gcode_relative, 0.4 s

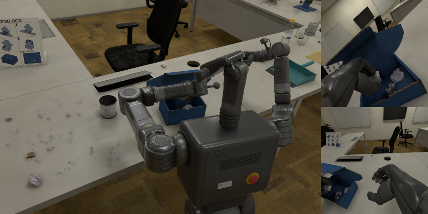R 561 -351 261, 0 65 -76, 100 0 0, 37, tips 15 21 124, 21 73 125, 4 72 125, -12 73 122, -28 75 109. L 536 -71 137, 26 1 -97, -97 -1 -26, 13, tips 16 -28 125, 21 -56 126, 4 -56 126, -13 -51 122, -27 -52 109. Base. Camera -514 435 963, 74 -27 -61, -29 -95 6

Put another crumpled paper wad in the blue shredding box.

T1 G91 G1 X0.1 Y0.4 Z0.1 A0.0 B0.0 C0.0 S36.5
T2 G91 G1 X23.9 Y-8.9 Z-61.2 A0.0 B11.6 C-0.5 S0.0
